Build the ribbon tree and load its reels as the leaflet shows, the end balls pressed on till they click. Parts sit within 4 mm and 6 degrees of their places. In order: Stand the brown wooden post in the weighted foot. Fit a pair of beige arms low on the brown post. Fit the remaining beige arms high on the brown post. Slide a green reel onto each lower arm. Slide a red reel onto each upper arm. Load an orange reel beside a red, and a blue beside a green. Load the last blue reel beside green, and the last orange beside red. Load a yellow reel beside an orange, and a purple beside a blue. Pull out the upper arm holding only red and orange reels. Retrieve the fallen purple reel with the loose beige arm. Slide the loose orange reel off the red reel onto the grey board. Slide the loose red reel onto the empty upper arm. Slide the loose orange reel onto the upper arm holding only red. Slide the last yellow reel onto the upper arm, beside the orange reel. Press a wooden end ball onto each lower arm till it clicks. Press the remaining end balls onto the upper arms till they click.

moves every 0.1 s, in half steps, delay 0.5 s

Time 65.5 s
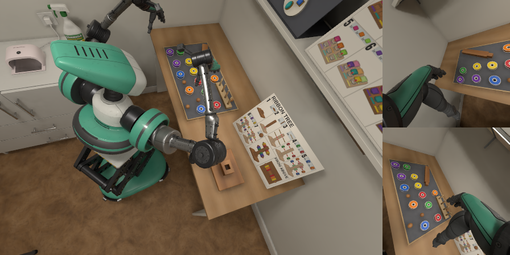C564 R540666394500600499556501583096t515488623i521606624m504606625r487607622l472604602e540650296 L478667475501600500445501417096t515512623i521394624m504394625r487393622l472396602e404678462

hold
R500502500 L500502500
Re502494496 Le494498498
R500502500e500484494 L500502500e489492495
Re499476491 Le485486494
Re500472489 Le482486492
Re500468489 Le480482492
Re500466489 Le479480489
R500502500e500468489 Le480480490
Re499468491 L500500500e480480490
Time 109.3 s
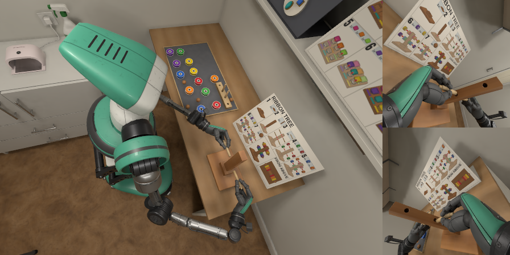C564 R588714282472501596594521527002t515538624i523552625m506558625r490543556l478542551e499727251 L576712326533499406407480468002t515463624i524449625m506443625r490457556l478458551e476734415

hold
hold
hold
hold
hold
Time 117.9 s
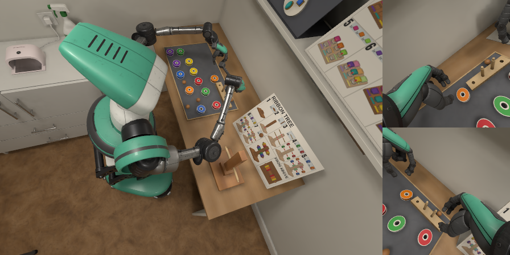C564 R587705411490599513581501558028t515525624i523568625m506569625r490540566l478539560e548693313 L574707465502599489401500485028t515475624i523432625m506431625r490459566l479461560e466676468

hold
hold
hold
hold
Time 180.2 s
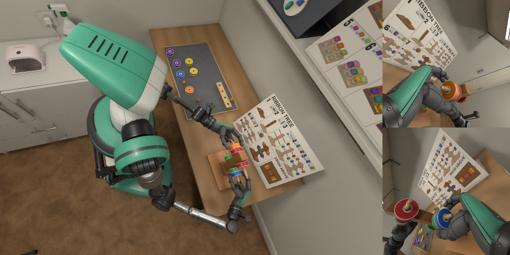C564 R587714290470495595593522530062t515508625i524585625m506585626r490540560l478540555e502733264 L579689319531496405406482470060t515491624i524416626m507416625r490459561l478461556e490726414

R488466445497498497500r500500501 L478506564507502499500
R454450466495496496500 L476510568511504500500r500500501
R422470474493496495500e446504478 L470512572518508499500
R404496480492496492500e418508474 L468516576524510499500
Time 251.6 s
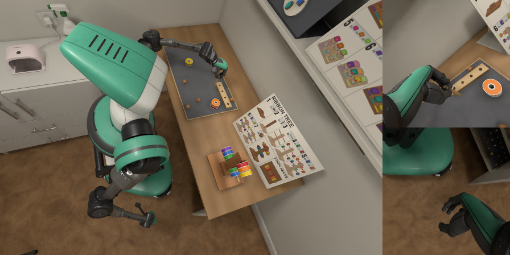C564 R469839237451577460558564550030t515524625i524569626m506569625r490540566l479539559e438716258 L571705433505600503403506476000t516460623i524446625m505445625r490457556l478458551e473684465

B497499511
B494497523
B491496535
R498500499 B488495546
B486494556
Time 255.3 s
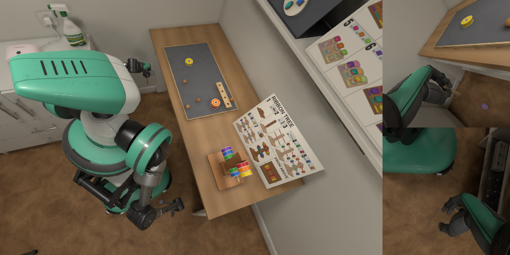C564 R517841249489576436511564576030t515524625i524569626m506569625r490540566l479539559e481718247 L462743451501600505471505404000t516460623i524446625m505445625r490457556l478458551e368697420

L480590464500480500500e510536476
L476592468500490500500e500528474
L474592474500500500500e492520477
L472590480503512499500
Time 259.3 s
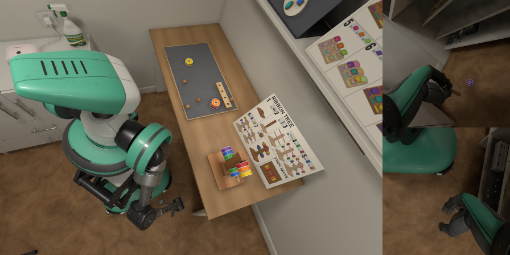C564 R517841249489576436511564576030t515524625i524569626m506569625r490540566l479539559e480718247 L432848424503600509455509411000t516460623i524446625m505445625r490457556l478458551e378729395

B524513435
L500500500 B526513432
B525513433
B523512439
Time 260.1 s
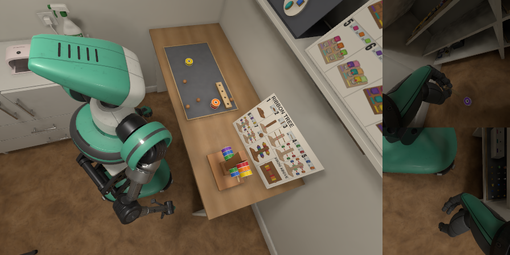C564 R499841246473576441530564570030t515524625i524569626m506569625r490540566l479539559e465718253 L462848437505600508434510426000t516460623i524446625m505445625r490457556l478458551e399729421

B502514498
B504528498
B506542497
B507551497
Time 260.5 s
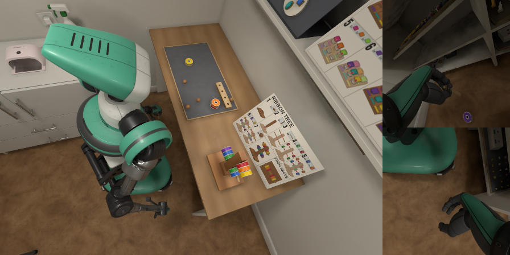C564 R489841247465576446539565565030t515524625i524569626m506569625r490540566l479539559e456718259 L479849441506600507424509436000t516460623i524446625m505445625r490457556l478458551e417729434

B507553496
B507549496
B506541497
B504529498
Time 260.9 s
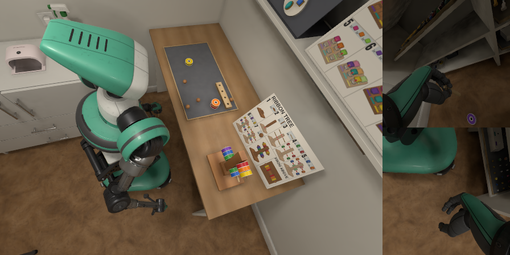C564 R485841254464577447540564565030t515524625i524569626m506569625r490540566l479539559e452718265 L477848448506600508423510437000t516460623i524446625m505445625r490457556l478458551e416729441

B501514499
hold
hold
hold
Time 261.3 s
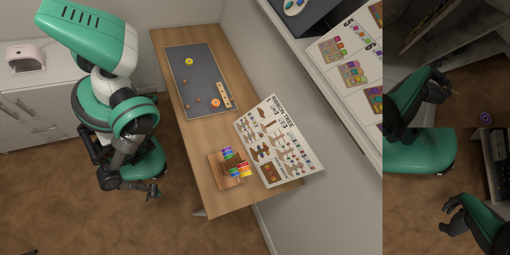C564 R475841272464576446541565564030t515524625i524569626m506569625r490540566l479539559e441718284 L468848466507600507423510437000t516460623i524446625m505445625r490457556l478458551e407729461

hold
hold
R498506499 L499506497e492510494
R497516497e512508488 L497518497e479526487
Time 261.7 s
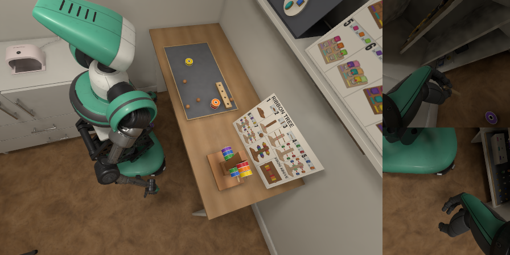C564 R471841278464576447541564565030t515524625i524569626m506569625r490540566l479539559e437718291 L465848472507600507422510438000t516460623i524446625m505445625r490457556l478458551e404729468

R497528497499500502500e518514482 L497530497499500502500e473542487
R499538497e522524483 L498540499e475550487
R498546499e524534488 L498550499e481558483
R498548499e523536492 L499552497e485558483
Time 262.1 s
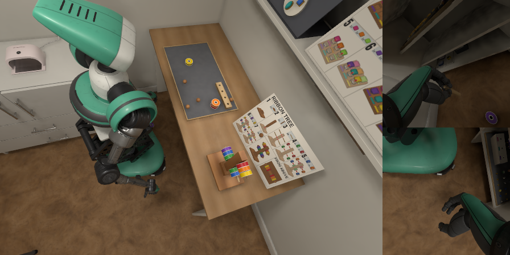C564 R471841278464576447541565564030t515524625i524569626m506569625r490540566l479539559e437718291 L465848473507600507423510438000t516460623i524446625m505445625r490457556l478458551e404729468

R498544499500500500500e518534494 L498546499e486552492
R500540500e516532494 L500540500e486548498
R500540500e516532494 L500540500498500499500e486548498
R500540500e518532494 L500542500e486548496
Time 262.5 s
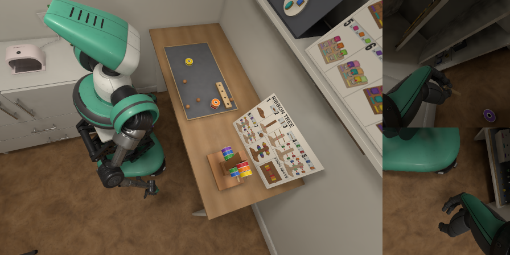C564 R470848277463576446540565564030t515524625i524569626m506569625r490540566l479539559e441721289 L464856472505600507422508437000t516460623i524446625m505445625r490457556l478458551e400737465

R500540500e517534496 L498542499500500500500e489550495
R500538500500500500500e517532496 L501538498e487548499
R500538500e517532496 L500538500e487548499
R500542500e521534496 L502540501e487550495
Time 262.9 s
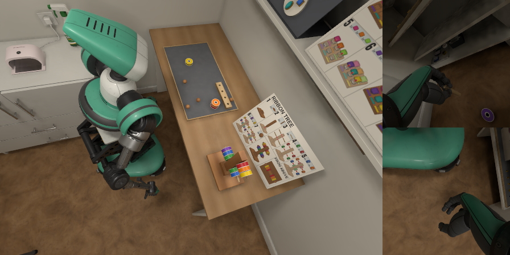C564 R470858277463576446540565564030t515524625i524569626m506569625r490540566l479539559e445729287 L464867471505600506422508437000t516460623i524446625m505445625r490457556l478458551e397749463

R499542502e521534496 L500540500e487550495
R502540501e521532496 L502538501e487548495
R502540501e523532497 L501538503e487548490
R502538501e524532495 L501538498e486548488
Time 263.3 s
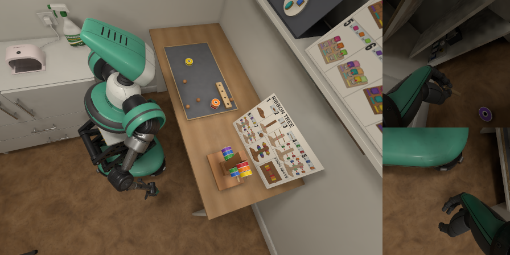C564 R469867277463575446540566564030t515524625i524569626m506569625r490540566l479539559e449736286 L464876471505600506422508438000t516460623i524446625m505445625r490457556l478458551e394760462

R487498490e497502503 L498498506 B500500500
hold
R486504492
R502500501
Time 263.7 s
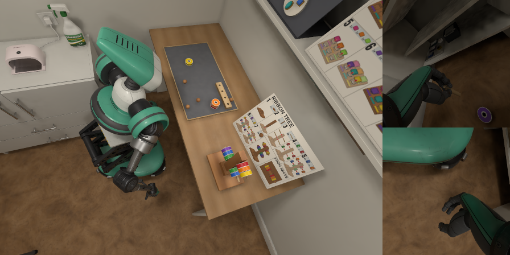C564 R470876277463575446540566564030t515524625i524569626m506569625r490540566l479539559e453744286 L464885471505600506422507438000t516460623i524446625m505445625r490457556l478458551e392770461

hold
L501498498
Le507496514
Le512496522
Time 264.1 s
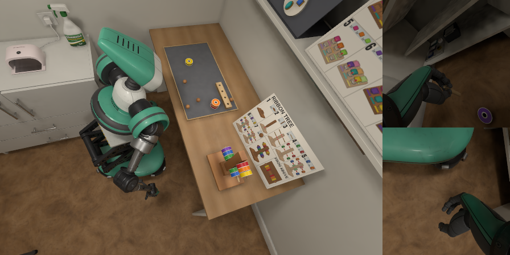C564 R469875277463575446540566564030t515524625i524569626m506569625r490540566l479539559e454744286 L465884472505600506422508438000t516460623i524446625m505445625r490457556l478458551e392771461

L497500503
L497502501
hold
hold
hold
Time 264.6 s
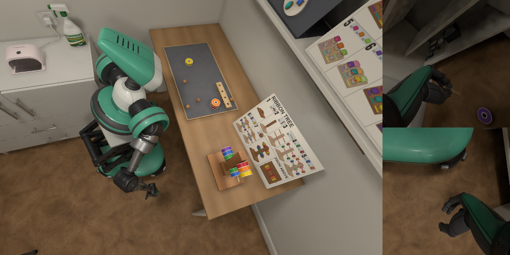C564 R470875277463575446540566564030t515524625i524569626m506569625r490540566l479539559e454744286 L465884472505600506422508438000t516460623i524446625m505445625r490457556l478458551e392771462

L500500500e504498506
Le514494523
Le524492536
Le529490540
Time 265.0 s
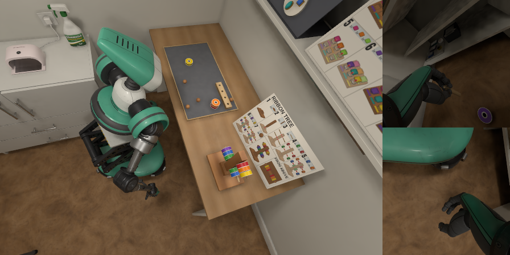C564 R470875277463576446540566564030t515524625i524569626m506569625r490540566l479539559e454744286 L464884472505600506422508438000t516460623i524446625m505445625r490457556l478458551e393770464

Le532490537
Le534490534
Le534490532
L498500499e535490530
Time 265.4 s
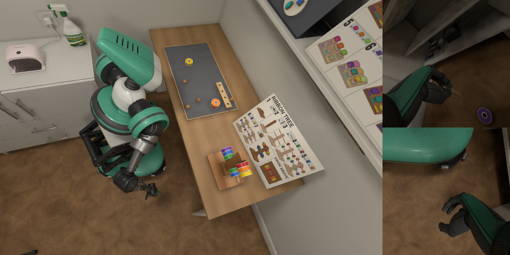C564 R470875277463575446540566564030t515524625i524569626m506569625r490540566l479539559e454744286 L465884472505600506422508438000t516460623i524446625m505445625r490457556l478458551e394770467

Le537490526
Le540490523
L500500500e541490521
Le542490520
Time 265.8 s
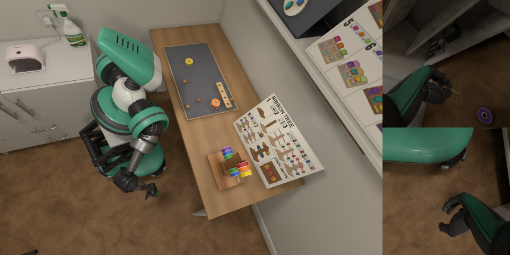C564 R470875277463575446540566564030t515524625i524569626m506569625r490540566l479539559e454744286 L465884472506600506422508438000t516460623i524446625m505445625r490457556l478458551e401767475

Le545490517
L500500500e548490516
Le547492511
L499500502
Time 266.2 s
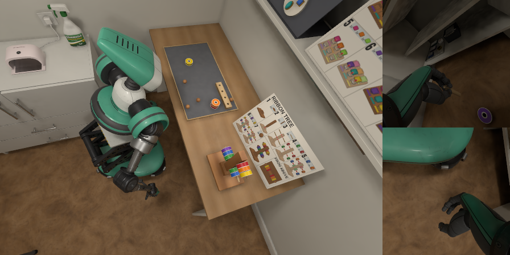C564 R470875277463575446540566564030t515524625i524569626m506569625r490540566l479539559e454744286 L465884472506600506422508438000t516460623i524446625m505445625r490457556l478458551e409765480

Le514496502
hold
hold
hold
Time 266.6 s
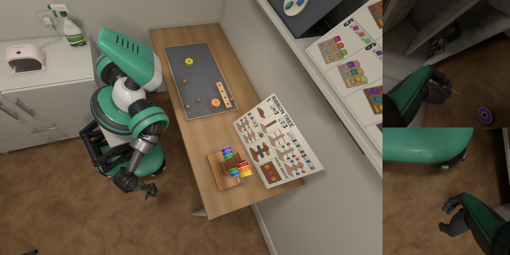C564 R470875277463575446540566564030t515524625i524569626m506569625r490540566l479539559e454744286 L465884472506600506422508438000t516460623i524446625m505445625r490457556l478458551e418763484

R500500500 L501500498
R496508498499500502500e517504490 L499512493499500502500e450524490
R495524496e540514482 L496532490e403552477
R495538496e551524482 L490546498499500502500e395568467
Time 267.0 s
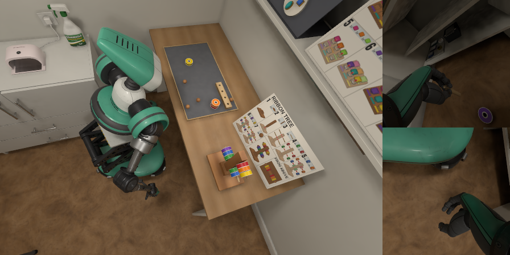C564 R469875277463575446540566564030t515524625i524569626m506569625r490540566l479539559e454744286 L465884472506600506422508437000t516460623i524446625m505445625r490457556l478458551e422762485

R498542499e549530486 L498542504e407566459
R503536503e546528489 L503530508502500496500e419558455
R507522505e539516490 L509512510e432540446
R507508505501500498500e525504493 L507496509503500497500e454518450
L501492507503500497500e479504472
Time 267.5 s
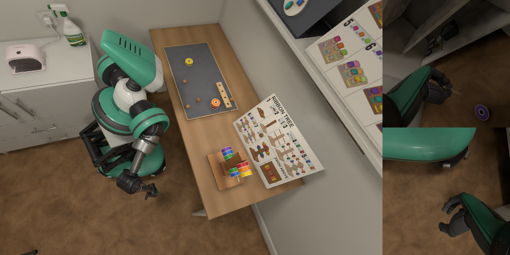C564 R469879276462575445539566563030t515524625i524569626m506569625r490540566l479539559e458745284 L464889470504600505422506437000t516460623i524446625m505445625r490457556l478458551e413768482

hold
hold
hold
Le507498509
